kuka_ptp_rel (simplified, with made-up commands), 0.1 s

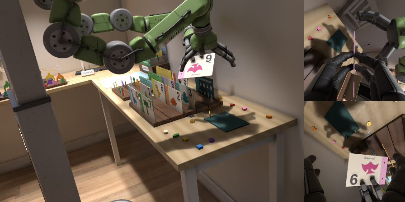R joints 18 -26 75 70 150 136 -16, 498 -242 197, 28 28 -92, -70 71 0, 126, tips 18 -94 133, 18 94 133, -18 94 133, -18 -94 133. L joints -17 37 39 13 96 -124 100, 534 -148 213, -41 -70 -59, -63 -25 74, 0, tips 18 5 146, 18 -7 146, -18 -6 146, -18 6 146. Torso joints 738. Base. Camera -173 -1024 454, 44 83 -34, 85 -51 -16

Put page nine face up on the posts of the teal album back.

R: PTP_REL {A1 -0.36, A2 0.39, A3 -1.09, A4 0.06, A5 0.66, A6 -1.22, A7 0.89}
L: PTP_REL {A1 0.01, A2 5.91, A3 -7.78, A4 -1.67, A5 0.63, A6 3.22, A7 -1.16}
